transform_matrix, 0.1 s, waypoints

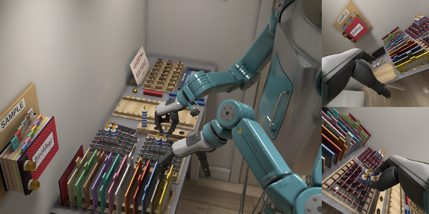R 431 -113 133, -1 0 -100, 97 -25 -1, 6, tips 16 31 124, 16 60 125, 7 45 63. L 390 230 267, 0 0 -100, -100 0 0, 96, tips 15 12 123, 21 -106 124, 4 -106 125. Base. Camera 480 1007 1016, -2 -82 -57, -100 0 3
right matrix: 0.246 0.969 -0.011 0.431 0.969 -0.246 -0.005 -0.113 -0.007 -0.010 -1.000 0.133; gripper: 0.006; thumb: 0.016 0.031 0.124; index: 0.016 0.060 0.125; middle: 0.007 0.045 0.063
left matrix: 0.000 -1.000 0.000 0.390 -1.000 0.000 0.000 0.230 0.000 0.000 -1.000 0.267; gripper: 0.096; thumb: 0.015 0.012 0.123; index: 0.021 -0.106 0.124; middle: 0.004 -0.106 0.125
base: 0.000 0.000 0.000

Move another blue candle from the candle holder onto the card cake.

right matrix: 0.236 0.972 -0.006 0.431 0.972 -0.236 0.000 -0.113 -0.001 -0.006 -1.000 0.114; gripper: 0.000; thumb: 0.017 0.041 0.122; index: 0.017 0.050 0.122
base: 0.000 0.001 0.000
